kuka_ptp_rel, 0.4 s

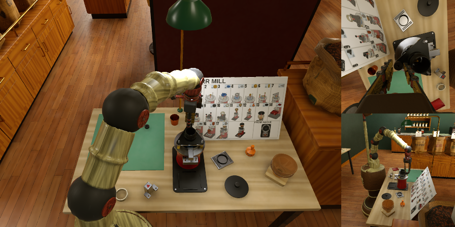R joints 59 14 24 82 1 60 70, 347 -519 234, 1 0 -100, -78 63 -1, 33. Torso joints 144. Base. Camera -230 -119 1084, 59 -31 -75, -47 -88 -1

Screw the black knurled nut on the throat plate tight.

PTP_REL {A1 0.12, A2 0.54, A3 -0.19, A4 -0.59, A5 0.09, A6 0.83, A7 -44.43}
